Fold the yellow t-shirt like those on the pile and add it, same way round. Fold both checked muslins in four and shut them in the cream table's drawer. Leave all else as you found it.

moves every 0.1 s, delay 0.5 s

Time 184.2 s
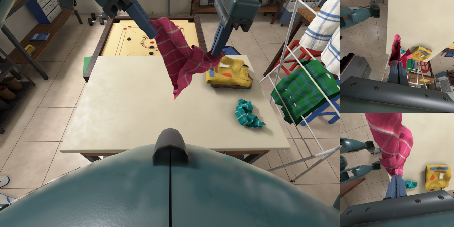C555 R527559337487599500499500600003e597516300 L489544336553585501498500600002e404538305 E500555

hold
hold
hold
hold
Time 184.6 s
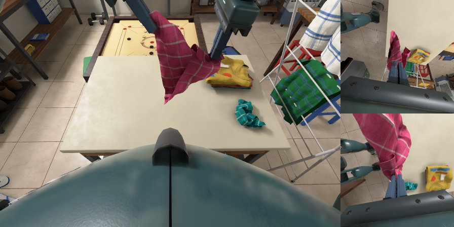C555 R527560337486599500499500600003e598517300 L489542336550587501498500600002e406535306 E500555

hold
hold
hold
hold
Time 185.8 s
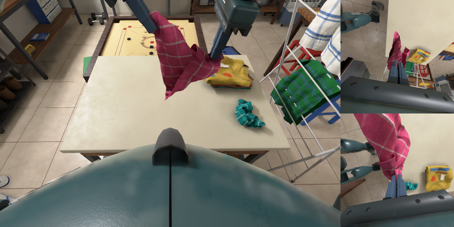C555 R527560337486599500499500600005e598517300 L489542336550587501498500600002e406536306 E500555

hold
hold
hold
hold
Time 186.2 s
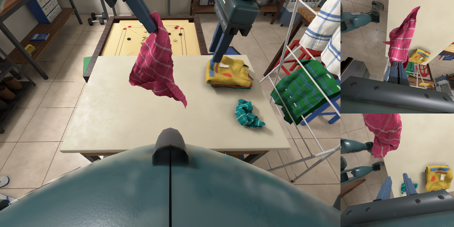C555 R527560337486599500499500600040e598517300 L489542336550587501498500600002e406536306 E500555

hold
hold
hold
hold
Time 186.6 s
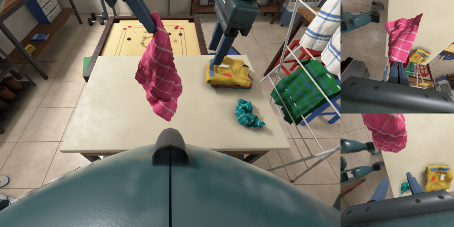C555 R527560337487599500499500600049e598517300 L489542336550587501498500600002e406536306 E500555

hold
hold
hold
hold
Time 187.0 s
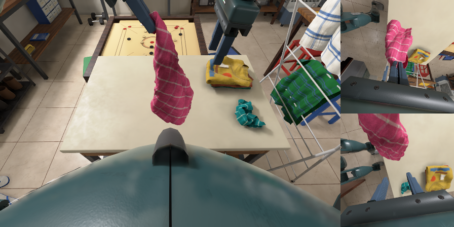C555 R527560337487599500499500600049e598517300 L489542336550587501498500600002e406536306 E500555

hold
hold
R506497500500500504500 L500500500500500503500
R514493500500500507500 L500499500500500506500
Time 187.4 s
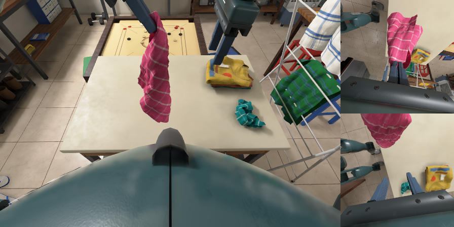C555 R527560337486599500499500600049e598517300 L489542336550587501498500600002e406536306 E500555

R521490500500500510500 L501497500500500508500
R524490500500500513500e528506477 L500496500500500509500
R521499500500500515500e528513476 L500497500500500508500e510485504
R516511500500500516500e525520478 L500498500500500507500
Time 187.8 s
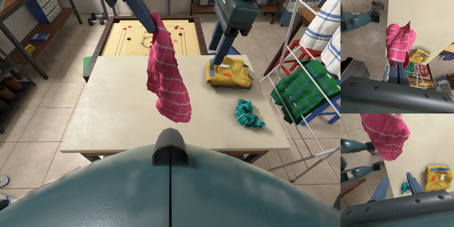C555 R528560337484599500499500600049e600518299 L489542336549587501498500600002e407535306 E500555

R514518500499499517500 L500499501500500505500
R514519501499500518500 L500499500500500504500
R514519501500500518500 L500499500500500505500
R514519500500500517500 L500498500500500505500e504488500
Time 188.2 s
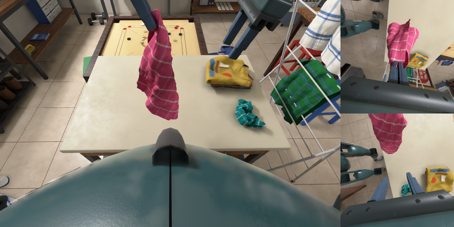C555 R537556337466594500499499600049e611521290 L489541336538593501499500600002e411529308 E500555

R514518500499500517500 L500498500500500504500e502487499
R512518500499500518500 L500499500500500504500e503487499
R507520501500500518500 L500498500500500504500e504487499
R503522501500500517500 L500497500500500504500e504488499
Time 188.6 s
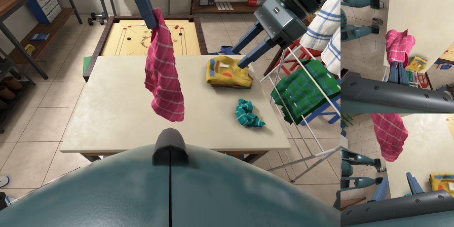C555 R543565337442582499498500600049e621532279 L489540336530595501498500600002e414526309 E500555

R499524500500500517500 L500497500499500504500e505488499
R497525500500500517500 L500497500500500504500e505487499
R497525500500500518500 L500496500500500504500e504487498
R497523500500500517500 L500496500500500504500e505488498
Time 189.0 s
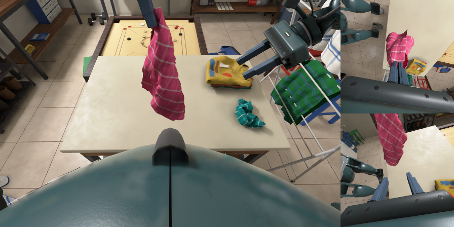C555 R548573337422563499498500600049e625539271 L489540336524597501498500600002e415520308 E500555

R497518500500500513500 L500497500500500503500e504490498
R498512500500500509500 L499498500500500502500e502492498
R499506500500500505500 L499499500500500501500e501495499
hold
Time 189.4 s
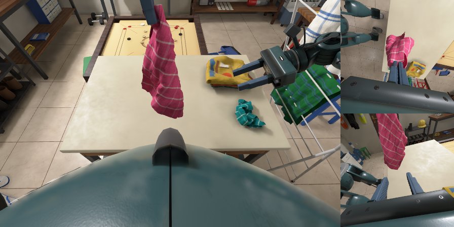C555 R547584337408540499498500600049e625548270 L489538336518598500498500600002e417515308 E500555

hold
hold
hold
hold
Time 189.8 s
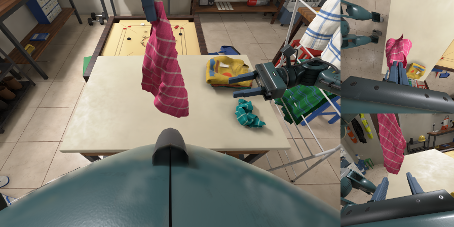C555 R547590337403526499499500600049e623553271 L489537336514599500498500600002e418511307 E500555

hold
hold
hold
hold
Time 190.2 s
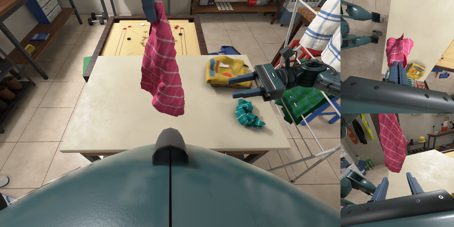C555 R547590337403526499498500600049e623553271 L489537336514599500498500600002e418511307 E500555

hold
hold
hold
hold
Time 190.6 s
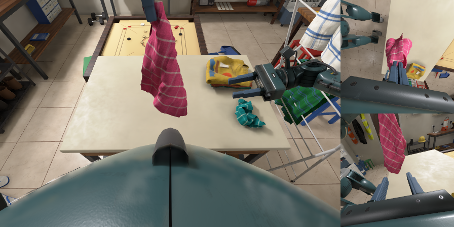C555 R547590337403526499498500600049e623553271 L489537336514599500498500600002e418511307 E500555

hold
hold
hold
hold
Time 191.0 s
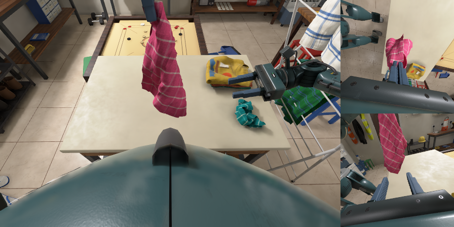C555 R547590337403526499498500600049e623553271 L489537336514599500498500600002e418511307 E500555

hold
hold
hold
hold
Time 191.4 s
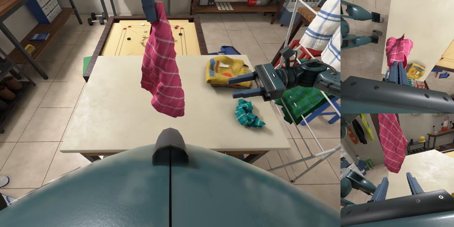C555 R547590337403526499498500600049e623553271 L489537336514599500498500600002e418511307 E500555

hold
hold
L500500500499496500500
R499500499 L500500500499491501500
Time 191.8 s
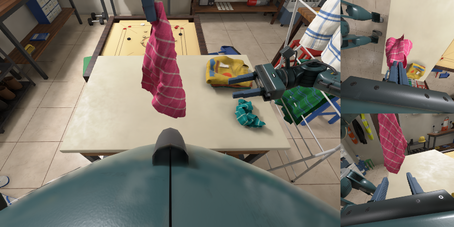C555 R547590337403526499498500600049e623553271 L489537336514599500498500600002e418511307 E500555

R499500498499500501500 L500499500499486501500
R499500498 L500499500498483501500
R498500498499501501500 L500500500498481501500
L500500500498481501500
R498500498499500501500 L500499500498481501500
R498500498 L500499500498482501500
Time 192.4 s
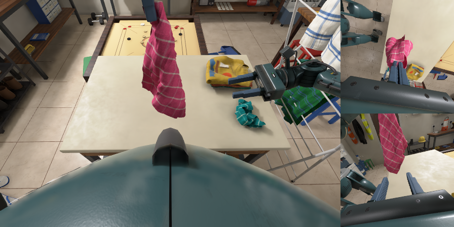C555 R546590337403525498498500600049e623553270 L489537336513599501489501599002e418510307 E500555

R498500498500500502500 L500500500498482501500e502493498
R498500498 L500500500498481501500
R498500498499500501500 L501499500498481501500
R498500498 L500499500498482501500
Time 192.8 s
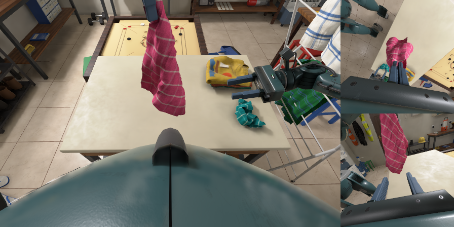C555 R546590336403524499499501600049e623554270 L489537336512599501461504592002e419509307 E500555

R498500498499500501500 L500499500498482501500
L500499500498481501500
R499500499499500501500 L501500500498481501500
R499500498 L501500500499481501500
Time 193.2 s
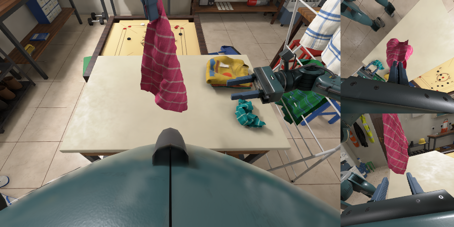C555 R545590335402522499499502600049e623554270 L489537336510599501437506577002e419507306 E500555

R499500498499500501500 L501499500499481501500e502493498
L501499500499482501500
R500500499 L501499500499482501500
R499501498499501501500 L501500500499481501500
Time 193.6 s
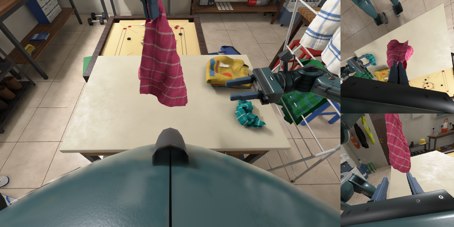C555 R544590335402521499499503600049e623554269 L489536336508600500417507556002e420505306 E500555

R499500498 L501499500499481501500
R499500498 L501499500499482501500
R499500498 L501500500499482501500
R499500498499500501500 L501500500499481501500e502493497
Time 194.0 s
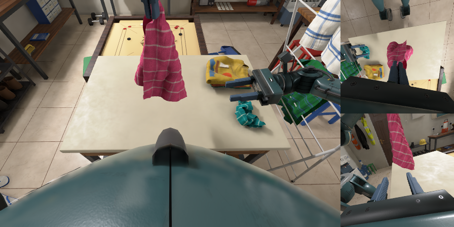C555 R544590334402520498499505600049e624555269 L490536336507600501405506530002e421503305 E500555

R500500498 L500499500499481501500
R500500498 L501499500499481501500
R499500498500500501500 L501500500499482501500
L501499500499482501500
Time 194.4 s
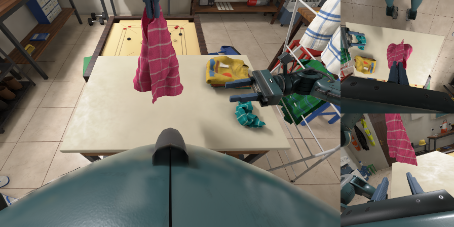C555 R543590333402519499500505600049e624555268 L490536336505600501400505501002e422502304 E500555

R499500499501500501500 L501499500500481500500
R499500498502499501500 L501499500500481500500
R499500498 L500499500500481501500
R499500498501500500500 L501499500500482501500e503493497
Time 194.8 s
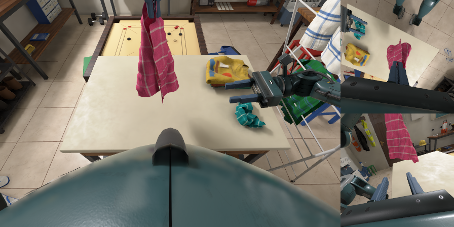C555 R543590332402518499500506600049e624555268 L490536336503600500404503472002e424499304 E500555

R499500498502500501500 L501499500500482501500
L501499500500481501500
R499500499501500501500 L501500500499481500500
R499500498502500501500 L500500500499481500500
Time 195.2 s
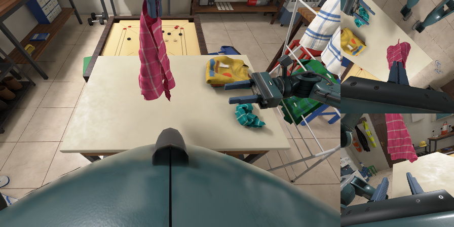C555 R543590331401516498499505600049e624555268 L491535336503600500416503446002e424498303 E500555

L500499500500482501500
R500500498501500500500 L501499500500482501500
R500500498501500500500 L501499500500486501500
L501500500500490500500e502495497
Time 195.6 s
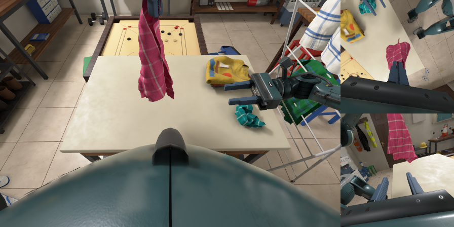C555 R542590331401515499499503600049e624556267 L491535336501600501435501424002e426496302 E500555

L500500500500495500500
hold
L500500500
hold
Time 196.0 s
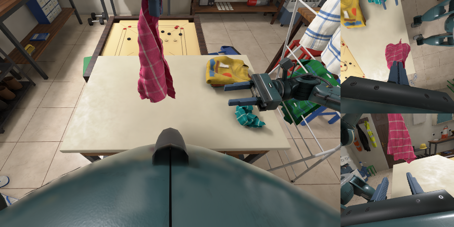C555 R542590330401514499499500600049e624556266 L491535336500600500458500409002e427494301 E500555

hold
hold
hold
hold
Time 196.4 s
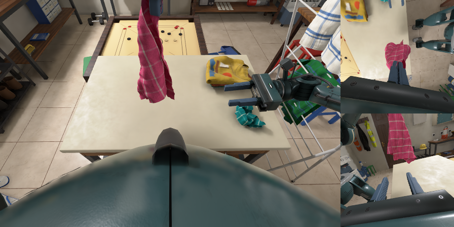C555 R542590330401514499499500600049e624555266 L491535336500600500464500407002e427493301 E500555

hold
hold
hold
hold
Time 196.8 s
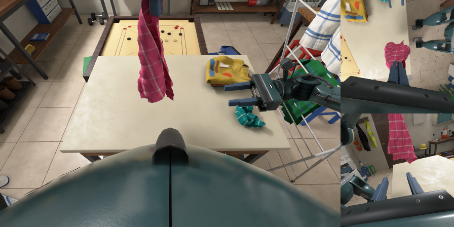C555 R542590330401514499499500600049e624555266 L492535336500600500464500407002e427493301 E500555

hold
hold
hold
hold
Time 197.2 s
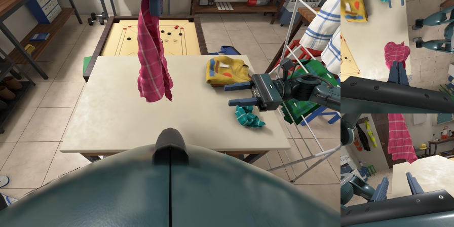C555 R542590330401514499499500600049e624555266 L492535336500600500464500407002e427493301 E500555

hold
R495500499500503501480 L500500502
R490500498500506502500 L500500504
R487499497501509502500 L500500506
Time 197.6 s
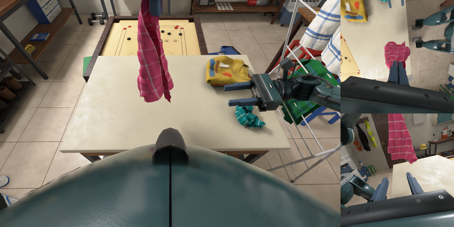C555 R542590330401514499499500600049e624555266 L492535336500600500464500407002e427493301 E500555

R484499497501512502500 L500500508
R482499497500513502500 L500500509
R482499497500513503500 L500500509
R483499497501514503500 L500500509
R483499498501513502500 L500500509
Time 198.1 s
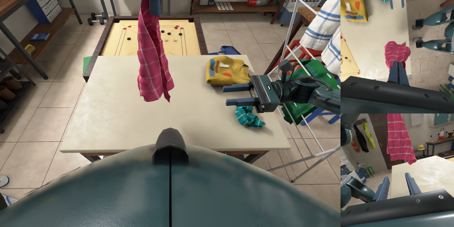C555 R539590329401513505505500600034e625556264 L492535337500600500464500407002e428494301 E500555

R482499500500512502500 L500500509
R480499503500512502500 L500500509
R478499505500511501500 L500500508
R477500506501511501500 L500500507
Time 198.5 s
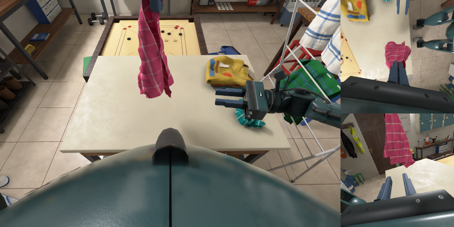C555 R531590328404509525525500597029e627557259 L491535341500600500464500407002e430495302 E500555

R478500507501511501500 L499500508
R479500507500511501500 L499500508
R478499507500511501500 L500500508
R479499506501510501500 L500500508
